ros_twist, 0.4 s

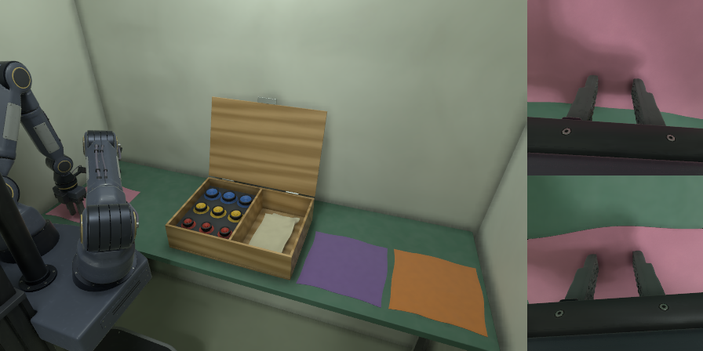R 499 242 13, 0 0 -100, 1 -100 0, 38. L 316 243 14, 0 0 -100, 1 -100 0, 37. Base. Camera -416 -776 846, 79 29 -54, 34 -94 0

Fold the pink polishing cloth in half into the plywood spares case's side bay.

right_twist: {linear: {x: 0.000, y: 0.000, z: -0.003}, angular: {x: 0.00, y: 0.00, z: 0.00}}
right_gripper: {position: 0.030}
left_twist: {linear: {x: 0.000, y: 0.000, z: -0.001}, angular: {x: 0.00, y: 0.00, z: 0.00}}
left_gripper: {position: 0.029}
cmd_vel: {linear: {x: 0.000, y: 0.000}, angular: {z: 0.000}}
